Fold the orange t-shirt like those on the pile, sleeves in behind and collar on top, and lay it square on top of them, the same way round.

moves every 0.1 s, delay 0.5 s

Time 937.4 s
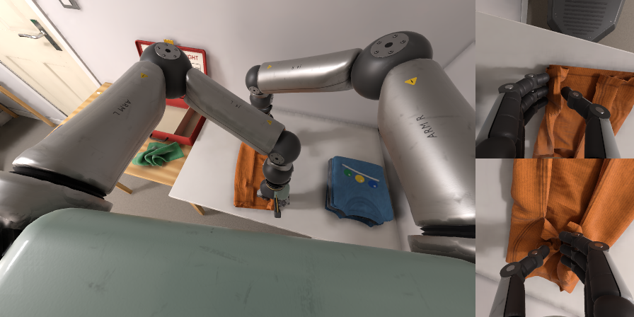C559 R526649366512599503403513480016t500482645i523516647m500516646r477516646e563541317 L531653299510600499401510511019t500520645i523482647m500482647r477482647e465549330

R493494499500504504500t500492500i500508500m500508500r500508500 L490495501501500503500t500507500i500493500m500493500r500493500
R496489498500504502500 L493489500500500503500e499490500
R497486498500504502500 L494487499500500502500e500487499
R496485497500505502500 L494486499500501502500
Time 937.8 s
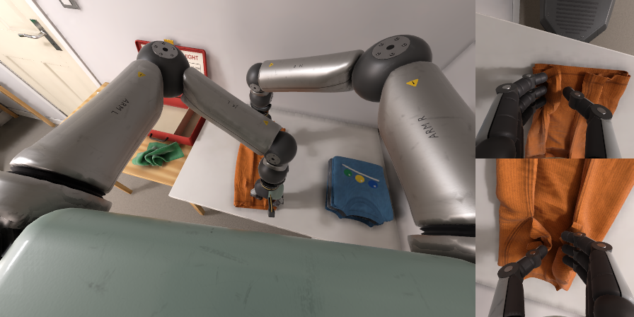C559 R522649366505600501401506484023t500479645i523520647m500520646r477520646e564542317 L525654300505600499401505511025t500522645i523479647m500479647r477479647e463549330

R499481498500506501500 L496481499
R502476498500506501500 L497476500
R503474498500506500500 L498474500
R503474498500506500500 L498473500
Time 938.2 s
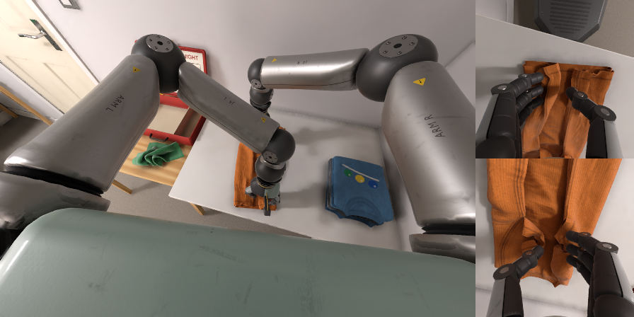C559 R519645366501600501401501490038t500472645i523527647m500527646r477527646e566541317 L521651300501600500401501511038t500529645i523473647m500473647r477473647e463545330

R502475498500506500500 L497474499e497475496
R503477498500506500500 L498476499e499469494
R501485498 L499485499e500480495
hold
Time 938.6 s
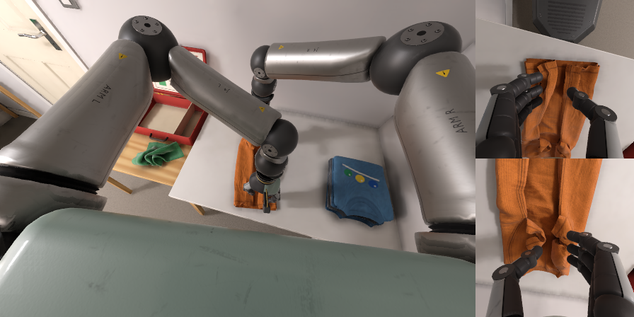C559 R520635365500600501400500499039t500471645i523528647m500528646r477528646e569536316 L520641300500600500401500512039t500529645i523472647m500472647r477472647e461538330

hold
R500499500
hold
R502499495500498500500 L498499499501502500500
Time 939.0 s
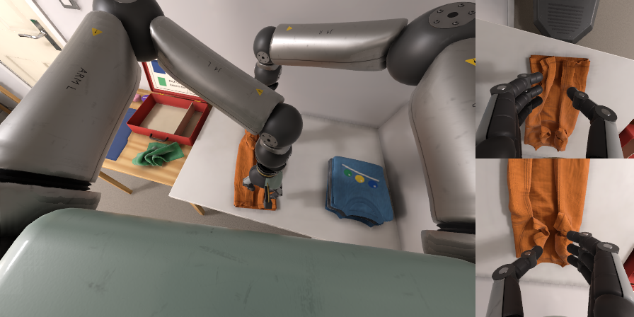C559 R520627365499600501400499506039t500471645i523528647m500528646r477528646e572531315 L519632301500600500401500512039t500529645i523472647m500472647r477472647e459528329

R505499491500496500500t500499500 L496499499501504500500
R508499487501493500500 L493499499501507500500
R511499483501490500500i500501500m500501500r500501500 L491500499501510500500t500501500i500499500m500499500r500499500
R514500479500487500500 L488500500501512500500
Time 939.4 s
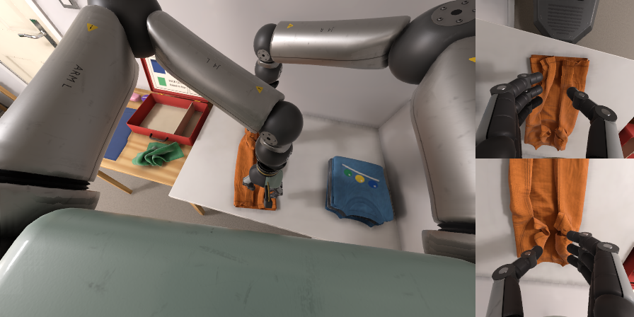C559 R521627365499600501400499506039t500471645i523528647m500528646r477528646e572531315 L519632301500600500401500512039t500529645i523472647m500472647r477472647e459528328

R515500475500485500500t500499500e523492492 L486500499501514500500
R514500473501484500500m500501500 L486500499501516499500
R513500473501484500500i500501500r500501500 L487500499501516499500t500501500i500499500m500499500r500499500
R512501473500484501500 L488500499501515499500
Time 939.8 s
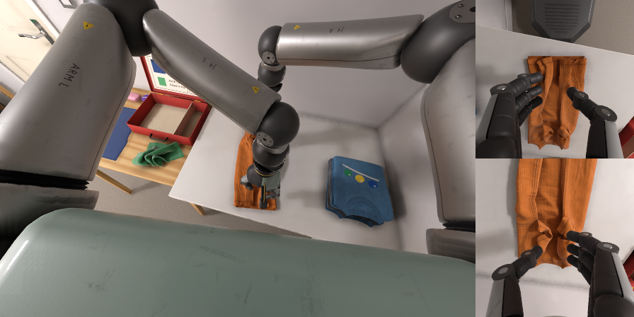C559 R525627359499600502400499494040t500470645i523528647m500528646r477528646e578530313 L516632301500600501403500524040t500529645i523472647m500472647r477472647e458527329

R511501474500484501500t500499500i500501500m500501500 L489500499501515500500t500501500
R510501474500484500500 L489500499501516500500
R508501474500484500500i500501500m500501500r500501500 L490500499501516499500t500501500i500499500m500499500r500499500
R506501474500484500500 L491501499501516499500e492496499
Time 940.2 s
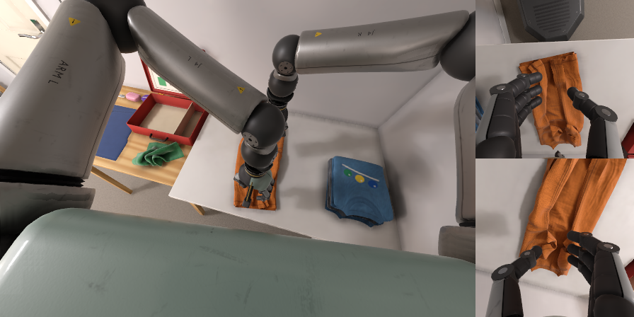C559 R531627348499600503405500470041t500470645i523529647m500529646r477529646e588526309 L510632301502600502411500546041t500530645i523471647m500471647r477471647e452526329

R505501475501484500500t500499500i500501500m500501500r500501500 L492501499501515500500t500501500
R504501476501484500500e511495493 L494500498502515500500
R503502477500485500500e509495494 L496501497502515499500
R501503477500485501500 L497502497501515499500
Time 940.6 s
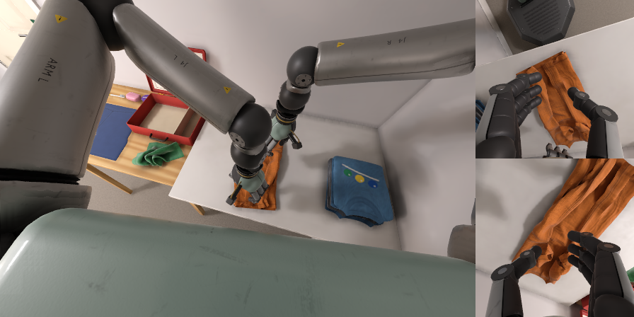C559 R535628338498600503414499450043t500469645i523529647m500529646r477529646e597525305 L506632301503600502423501564042t500531645i523471647m500471647r477471647e447525329

R500504477501485501500 L497502497501516500500
R499505476502485500500 L497503497502516499500
R498507476502485500500 L498505497502516499500
R496509475501485501500 L497507497502516499500
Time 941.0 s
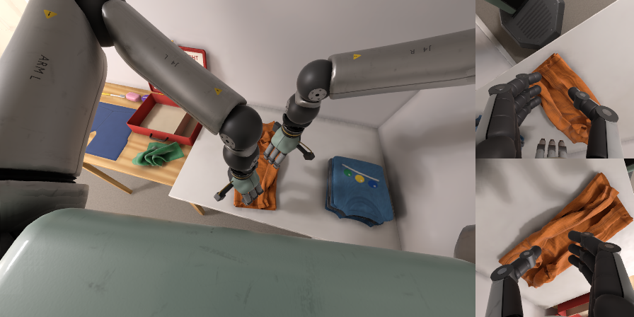C559 R537629327497600504430500428044t500468645i523530647m500530646r477530646e601523302 L504633301504600504442499582043t500531645i523470647m500470647r477470647e446524329

R496510475501486501500 L498508498502515499500
R495512475502486500500 L498509498502515499500
R494514475502485500500e494507506 L498510498502516499500e500505501
R492514475501485501500e492508507 L498511498502516499500
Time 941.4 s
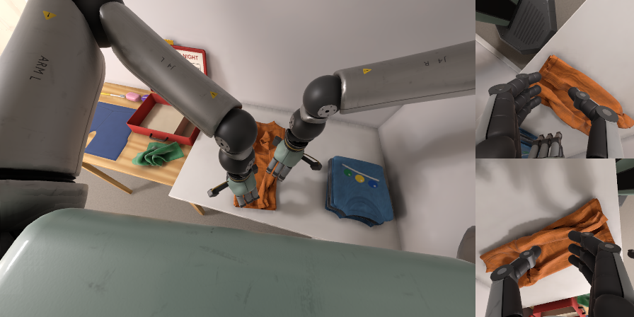C559 R536632317495600505449502414044t500468645i523530647m500530646r477530646e604524301 L503635300506600505464498593043t500531645i523470647m500470647r477470647e445525330

R492514475501486501500 L498511498502515499500
R492513478502488501500 L499510498501513499500
R493511482501490500500 L500508499501511500500
R494507488501492500500 L500506499501508500500
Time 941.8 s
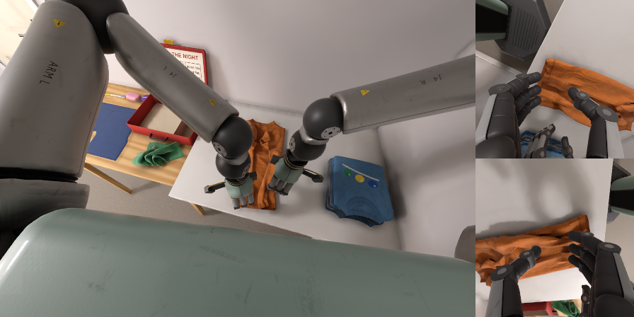C559 R535637307493600507466504406044t500468645i523530647m500530646r477530646e603527303 L502639299508600505485496599043t500531645i523470647m500470647r477470647e445527330

R496505491501495500500 L499504499501505499500
R498502495500498500500
R499500498500499500500 L499500499500501500500
L500499499
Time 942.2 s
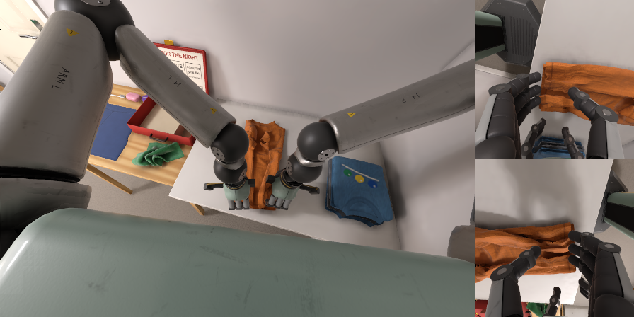C559 R531643298491599507484506401044t500468645i523530647m500530646r477530646e599533306 L502644299510599505505494600043t500531645i523470647m500470647r477470647e445531331

hold
R500500499 L500500499
R499504498 L500503498
R499508498 L499507498
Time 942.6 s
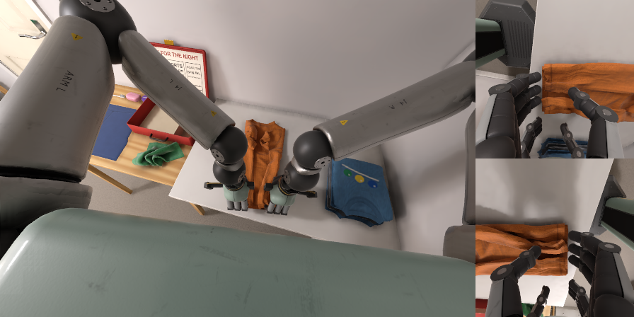C559 R530645296491599507489506401044t500468645i523530647m500530646r477530646e598534307 L502645299511599505510494599043t500531645i523470647m500470647r477470647e445532331

R499510498 L499509498
R499510498 L500510498
R499509498 L500510497
R500509498 L500509497
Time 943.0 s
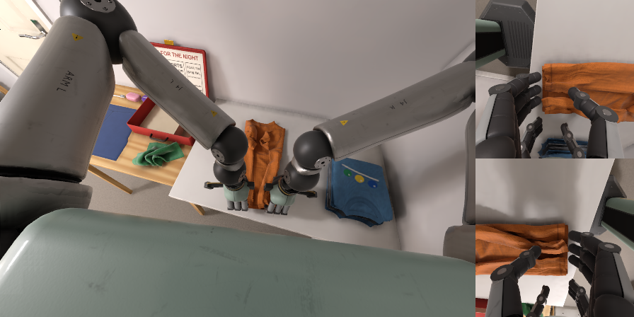C559 R530646296491599507489506401044t500468645i523530647m500530646r477530646e598535307 L502646299511599505510494599043t500531645i523470647m500470647r477470647e445532331

R500509498 L500509498
R499510497 L500509498
R499510497 L499509498
R499509498 L499509498
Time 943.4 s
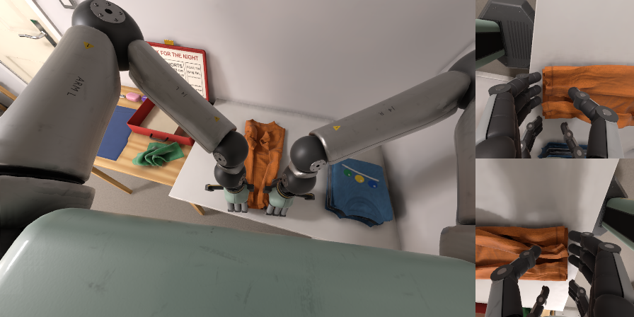C559 R530650295491599507489506401044t500468645i523530647m500530646r477530646e597539308 L502650298511599505510494599043t500531645i523470647m500470647r477470647e446536332

L500505498500499500500
R500501499
hold
hold
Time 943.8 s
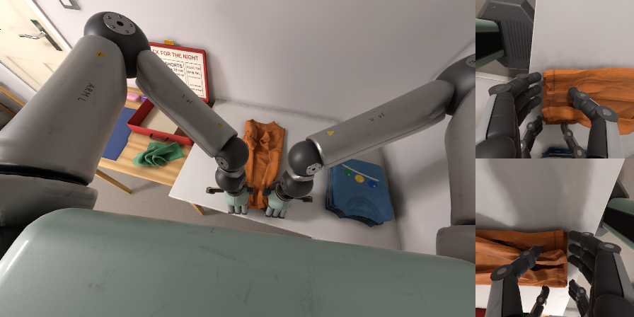C559 R530655295490599507489506401044t500468645i523530647m500530646r477530646e597544309 L502654298511599505511494599043t500531645i523470647m500470647r477470647e447540332

hold
hold
R499499499
R498499499
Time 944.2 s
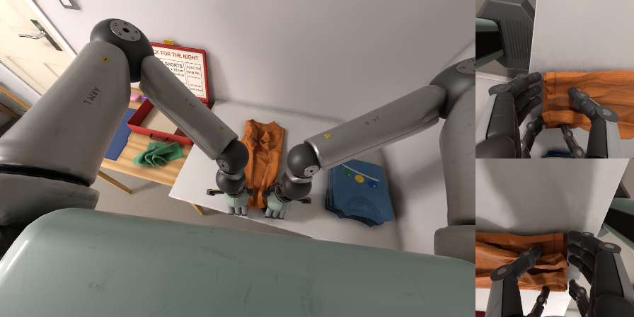C559 R530656295490599507489506401044t500468645i523530647m500530646r477530646e597545309 L502656297511599505510494599043t500531645i523470647m500470647r477470647e448542333

Re499497500
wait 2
R500500499
R500501500 L499501499
R499501500
R499501499 L500502500
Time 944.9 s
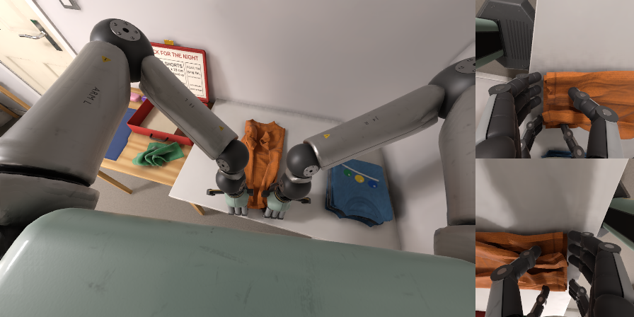C559 R530656295490599507489506401044t500468645i523530647m500530646r477530646e596545309 L502656297511599505510494599043t500531645i523470647m500470647r477470647e448542333

R499501499
R499502499 L500501499
L500501499
R500502499 L500502499
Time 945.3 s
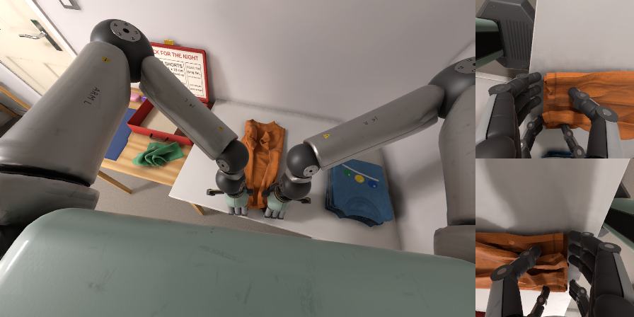C559 R530657295491599507489506401044t500468645i523530647m500530646r477530646e596545309 L502656297511599505510494599043t500531645i523470647m500470647r477470647e448542333

hold
R500501500 L500501500
Ri500502501 L500501500
hold
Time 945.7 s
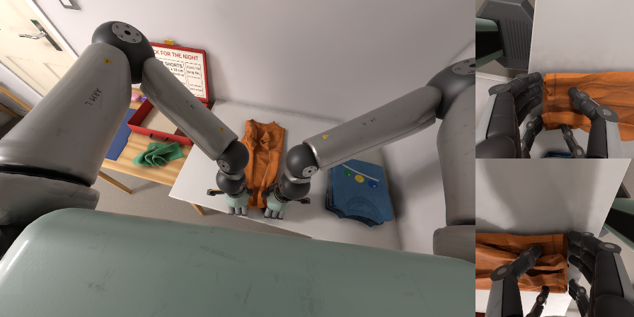C559 R530657295491599507489506401044t500468645i523530646m500530646r477530646e596546309 L502657298511599505510494599043t500531645i523470647m500470647r477470647e448543333

hold
Rt500501500i500500501m500498500r500498500 L499500499t500498500i500502500m500502500r500502500
Rt500503500m500499500 Lt500496499
Rt500508498i500496499m500496499r500496499 L500501499t500493498i500503499m500504499r500504499
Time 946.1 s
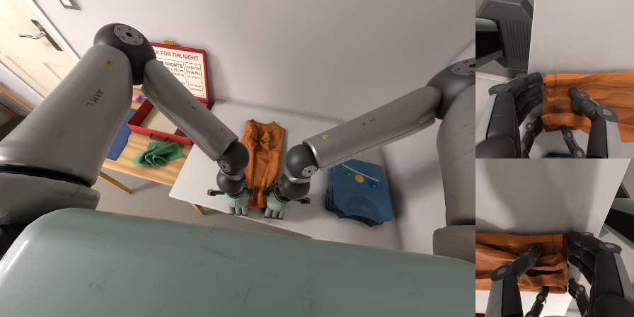C559 R530657295491599507489506401044t500468645i523530646m500530646r477530646e596546309 L502658298511599505510494599043t500531645i523470647m500470647r477470647e448544333

Rt500513497i500493499m500494499r500494499 Lt500492498i500504499m500504499r500504499
Rm500494499r500494499 L500501500t500495499
Rt500506499 Lt500498500i500502500
L500501499
R499501499t500499501i500498501 Lt500501501
Rt500498502i500499501m500499501r500500501 L500501500
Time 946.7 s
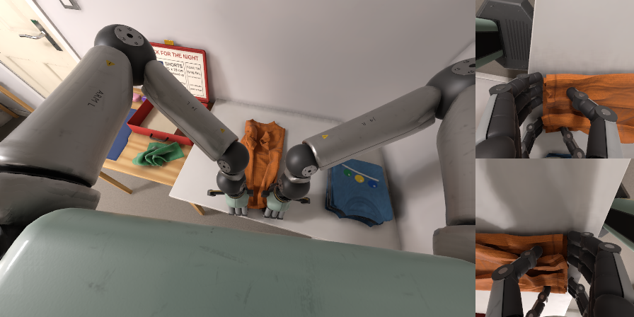C559 R530657295491599507489506401035t500474644i523527646m500527646r477526646e596546310 L502658298510599505510494599035t500526644i523472646m500473646r477473646e448544333

Rt500497501i500500501m500500501 Lt500501501
Rt500498501 Lm500500501
L500502500t500501500
R499501500500500501500
Rt500498501i500501501 L500501500t500501500i500500501r500500501
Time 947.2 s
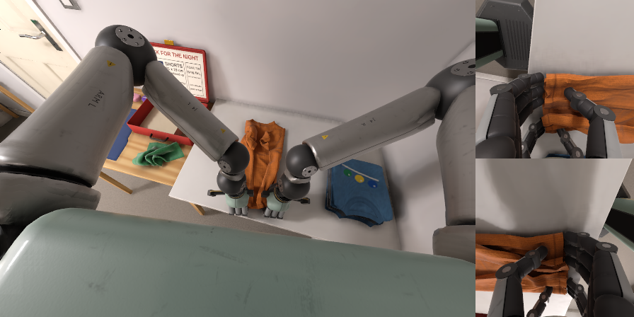C559 R530658295491599507489506401027t500479643i523523645m500523645r477523645e596546310 L502659298510599505510494599032t500525644i523474646m500475646r477475646e448544333

Lt500499501m500502500
Lt500499500i500503501r500502500
Ri500501502 Lt500497500i500500501m500503500
Lt500491497i500504500m500505499r500505499
Rt500501500m500499500r500499500 Lt500485495i500507499m500508498r500507498
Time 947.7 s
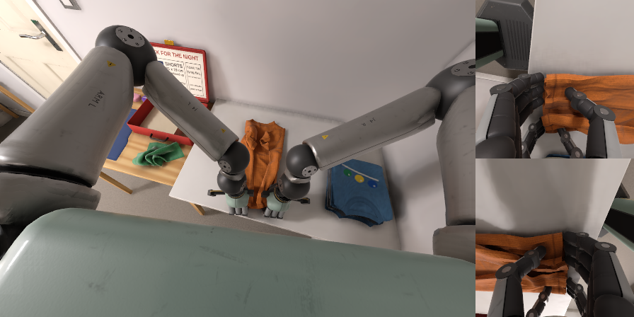C559 R530658295490599507489506401029t500477644i523522645m500523646r477523646e596546309 L502659298510599505510494599034t500526645i523474645m500475647r477475646e448544333

Rt500501500i500501501m500500501r500500501 Lt500481493i500510498m500510497r500510497
Rt500506498i500498499m500497499r500497499 Lt500486495m500508498r500508498
Rt500512496i500495499m500494498r500494498 Lt500493498
R499501500t500514496i500493499m500492498r500492498 Lt500500502i500502501m500502501r500502501
Rt500510497 L500501499t500504503i500500501m500500501r500499501
Rt500505499 L500502499t500505503m500499501r500499501
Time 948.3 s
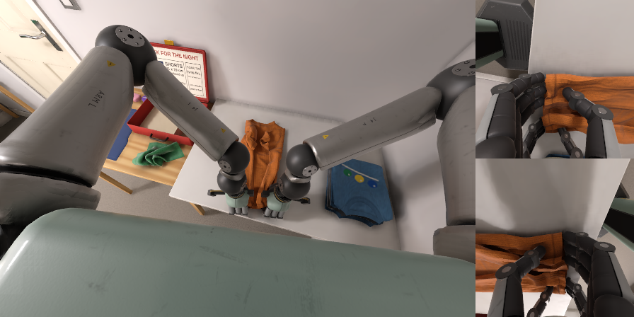C559 R530657295490599506489505401029t500476645i523522646m500523646r477523646e596546310 L502659298510599505510494599018t500517642i523478645m500481646r477480645e448544333

Rt500501500m500498500 Li500499502
R500501500t500498502i500500501m500500501r500500501 Lt500504502i500498502m500499501r500499501
Rt500497502r500501501 Lt500504502r500498501
Rt500497502i500501501 Li500497502m500499501
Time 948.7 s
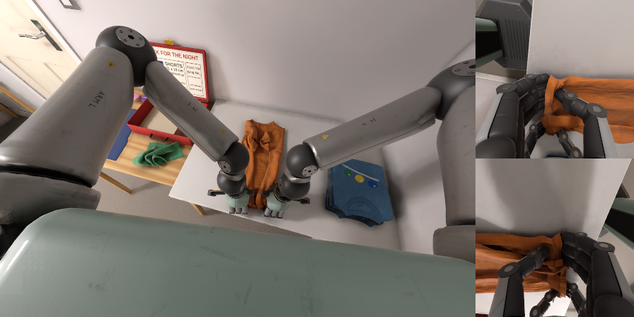C559 R529658295490599507489506401014t500486642i523518645m500518645r477517645e596546309 L502659298510599505510494599004t500509640i523484644m500487645r477486644e448544333

L500501500r500499501
R500502500t500498501i500501501 Lt500502501
Rt500497501r500501500 Lt500503501m500498500
R500501500t500497502i500502502r500500501 Lm500499500r500501500
Rt500498501i500503501m500501500r500501500 Lr500499500
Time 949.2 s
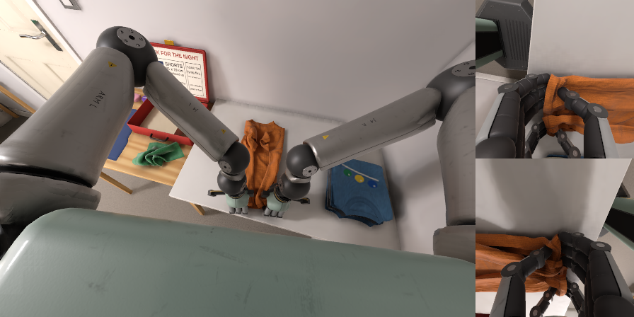C559 R530658295490599507489506401014t500486643i523516645m500517646r477516646e597546309 L502659298510599505510494599011t500515644i523484645m500486646r477484646e448544333

Rt500502500i500501501m500499500r500499500 Lt500498500m500501500r500501500
Rt500507498i500499500m500496499r500496499 Lt500495498i500499501m500503499r500503499
Rt500510496i500496499m500494498r500495498 Lt500492498i500501501m500505499r500505499
Rt500516493i500492498m500491497r500491497 Lt500487495i500504500m500507498r500507498
Rt500516492i500491498m500490497r500491497 Lt500484493i500507499m500509497r500509497
Rt500514493i500492498m500491497r500492498 Lt500484492i500509498m500509497r500509497
Rt500512494i500494498m500490497r500494498 Lm500510496
Ri500496499m500489497 L499501499t500488495m500511497
R499501499t500510495r500497499 Lt500490496
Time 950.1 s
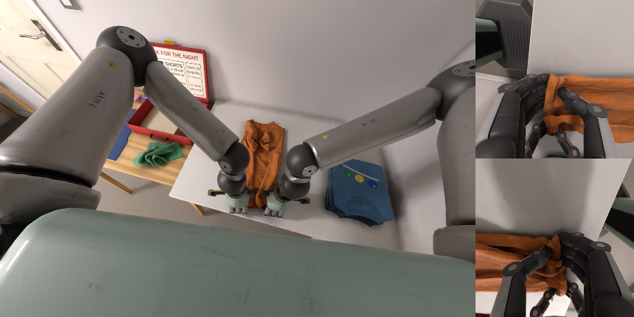C559 R530658295490599507489506401004t500491642i523513644m500513645r477512645e597546309 L502659298510599505510494599003t500510642i523485645m500489645r477488645e448544333

Rt500509496i500499500m500490497r500498500 Lt500492496i500501500m500510497r500501500
Rt500508496r500499500 Lt500493496m500510497
Rt500507497 Lt500494498i500499501m500509498r500500501
Rt500509496i500499500m500489497r500498500 Lt500493497m500510497r500501500
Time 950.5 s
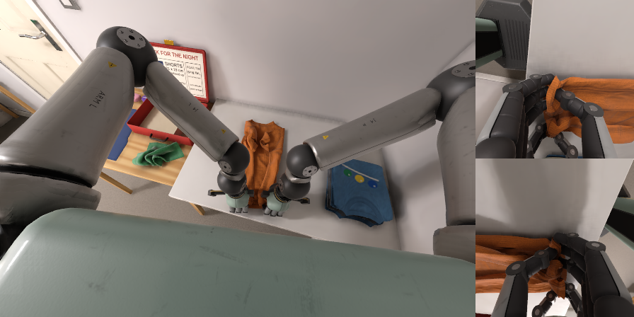C559 R530658295490599507489506401001t500496640i523507643m500514645r477506643e597546309 L502659298510599505510494599000t500505641i523492643m500487646r477494643e448545333

Rt500512494i500497499m500488496r500496499 L500502499t500486493i500504499m500513496r500505498
Rt500513493 Lt500485492i500505498m500514495r500506498
Ri500496499m500487496r500495498 L499502499t500484492i500505498r500506498
Rt500513493 Lm500515495
hold
Rm500486496 Lt500484491i500502499r500504498
Lm500516494
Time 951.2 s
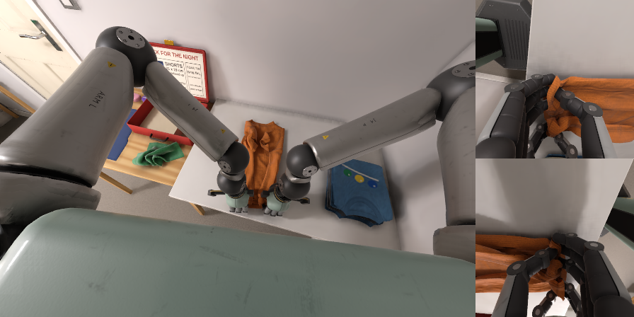C559 R530658295490599507489506401000t500496641i523505643m500514646r477505644e597546309 L502659298511599505510494599000t500505642i523494644m500487646r477496644e448545333

Rt500514493 L499502498
L499501498
R500498500i500498499 L499498499i500502500
R500494500m500485495r500496498 L499493500
R500488501500501499500i500497499 L499486502500501500500t500487493i500500501m500516495r500503499
R500482503t500513492 L499480504t500493496i500497501m500513496r500500501
R501478506r500496499 L499476506t500496499i500495502m500511497r500498501
R502476509 L499474509499501500500r500499501
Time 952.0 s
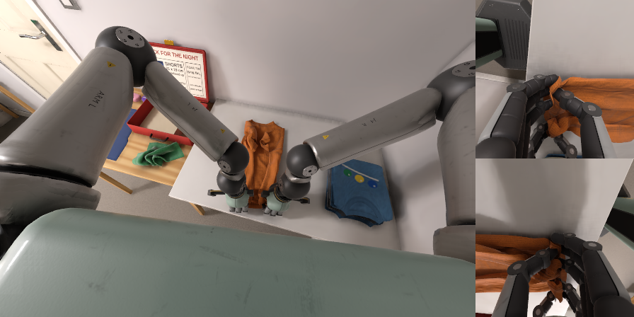C559 R529658295490599507489506401000t500496641i523504643m500514647r477504643e597546309 L502659298511599505510494599000t500505642i523496642m500487647r477497643e448544333

R503475512499501500500 L500473513i500498501m500511496
R503474515t500514492m500483494 L500474515t500495498r500501500
R503476517 L501476518499500500500m500512496r500502499e484480495
R503477520499501500500r500496498 L503477521499501500500e487480494
